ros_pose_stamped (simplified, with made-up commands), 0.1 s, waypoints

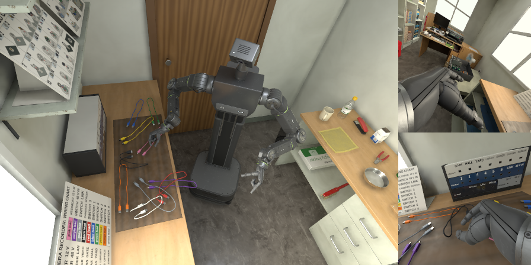R 370 -416 124, 77 9 -63, 9 -100 -3, 6, tips 13 26 104, 13 52 105, 5 36 62, -9 34 55, -18 33 50. L 501 181 201, 56 -74 -37, -76 -64 11, 61, tips 13 11 103, 13 -88 104, 5 -37 62, -8 -34 56, -18 -32 50. Base. Camera 1152 8 1282, -64 -12 -76, -27 96 8
right_pose: {position: {x: 0.3695, y: -0.4160, z: 0.1238}, orientation: {x: -0.903, y: -0.035, z: -0.428, w: 0.034}}
right_gripper: {position: 0.0058}
right_thumb: {thumb_x: 0.0131, thumb_y: 0.0260, thumb_z: 0.1037}
right_index: {index_x: 0.0132, index_y: 0.0524, index_z: 0.1048}
right_middle: {middle_x: 0.0052, middle_y: 0.0365, middle_z: 0.0620}
right_ring: {ring_x: -0.0085, ring_y: 0.0338, ring_z: 0.0550}
right_little: {little_x: -0.0178, little_y: 0.0327, little_z: 0.0496}
left_pose: {position: {x: 0.5007, y: 0.1811, z: 0.2010}, orientation: {x: 0.763, y: -0.321, z: 0.487, w: 0.280}}
left_gripper: {position: 0.0606}
left_thumb: {thumb_x: 0.0127, thumb_y: 0.0106, thumb_z: 0.1032}
left_index: {index_x: 0.0131, index_y: -0.0883, index_z: 0.1041}
left_middle: {middle_x: 0.0047, middle_y: -0.0370, middle_z: 0.0621}
left_ring: {ring_x: -0.0085, ring_y: -0.0338, ring_z: 0.0556}
left_little: {little_x: -0.0183, little_y: -0.0324, little_z: 0.0503}
base: {forward: 0.0000, left: 0.0000, turn_left: 0.000}

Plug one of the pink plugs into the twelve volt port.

right_pose: {position: {x: 0.3357, y: -0.4763, z: 0.1013}, orientation: {x: -0.919, y: 0.052, z: -0.391, w: -0.019}}
right_gripper: {position: 0.0113}
right_thumb: {thumb_x: 0.0123, thumb_y: 0.0225, thumb_z: 0.1047}
right_index: {index_x: 0.0120, index_y: 0.0564, index_z: 0.1059}
right_middle: {middle_x: 0.0051, middle_y: 0.0363, middle_z: 0.0616}
right_ring: {ring_x: -0.0086, ring_y: 0.0334, ring_z: 0.0554}
right_little: {little_x: -0.0182, little_y: 0.0323, little_z: 0.0503}
left_pose: {position: {x: 0.5010, y: 0.1817, z: 0.2007}, orientation: {x: 0.764, y: -0.321, z: 0.483, w: 0.283}}
left_gripper: {position: 0.0605}
left_thumb: {thumb_x: 0.0126, thumb_y: 0.0103, thumb_z: 0.1033}
left_index: {index_x: 0.0133, index_y: -0.0891, index_z: 0.1042}
left_middle: {middle_x: 0.0047, middle_y: -0.0369, middle_z: 0.0620}
left_ring: {ring_x: -0.0085, ring_y: -0.0342, ring_z: 0.0555}
left_little: {little_x: -0.0181, little_y: -0.0322, little_z: 0.0505}
base: {forward: 0.0004, left: 0.0002, turn_left: 0.001}
